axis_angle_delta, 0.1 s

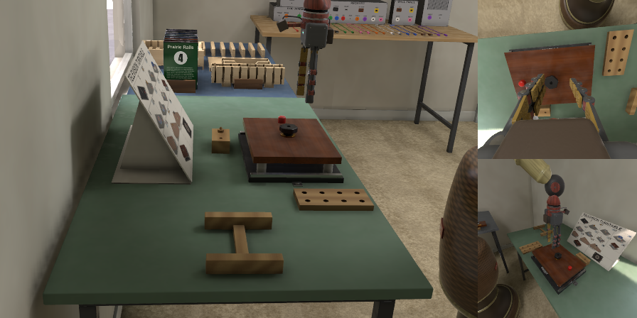R 569 -133 198, 1 -1 -100, -31 95 -1, 56. Base. Camera 381 1252 577, 23 -89 -38, -96 -27 4

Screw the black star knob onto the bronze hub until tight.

position: -0.5 0.1 0.6; rotation: 0.23 0.97 0.06 0.5
base: 0.0 0.0 0.0
